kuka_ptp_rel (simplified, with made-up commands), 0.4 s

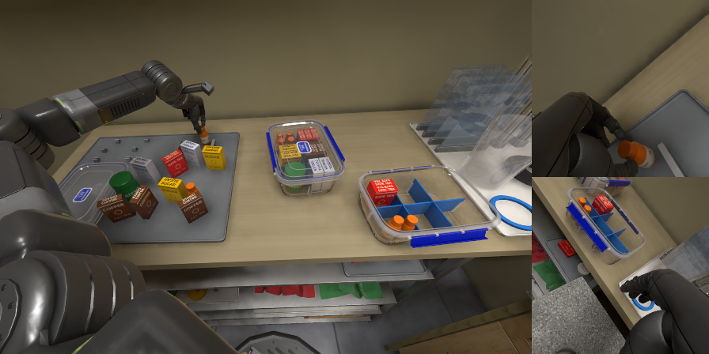R joints 97 76 -77 88 117 -80 -46, 459 -397 1022, 0 0 -100, 50 86 0, 96, tips 15 -12 123, 21 106 124, 4 106 125, -13 107 122, -28 104 102. L joints 116 83 -114 87 70 -58 41, 490 586 930, 0 0 -100, -87 -50 0, 15, tips 15 -26 124, 15 -68 126, 6 -43 75, -10 -40 67, -21 -39 60. Torso joints 248. Base. Head 34 43. Camera 100 46 1337, 55 40 -73, 55 -83 -4

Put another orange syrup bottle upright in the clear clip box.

L: PTP_REL {A1 -0.02, A2 -0.04, A3 0.01, A4 -0.07, A5 0.03, A6 0.02, A7 -0.02}
L: GRIP(11.7)
L: SET_index({index_x 2.8, index_y 5.4, index_z 0.5})
